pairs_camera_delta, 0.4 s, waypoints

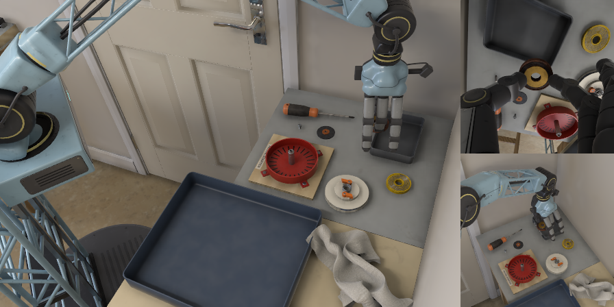R 367 -93 1125, 13 67 73, -15 75 -65, 32, tips 0 -28 176, 30 95 177, 0 28 179, -30 94 177. Base. Camera 936, -14 -66 -74

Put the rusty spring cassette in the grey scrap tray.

position x=+55 y=+18 z=+36 rotation rx=+2.9 ry=+13.7 rz=+14.0 grip=-15 thumb thumb_x=+0 thumb_y=+10 thumb_z=-3 index index_x=+0 index_y=+0 index_z=+0 middle middle_x=+0 middle_y=-18 middle_z=-6 ring ring_x=+0 ring_y=+0 ring_z=+0 | base forward=+0 left=+0 turn_left=+0.0
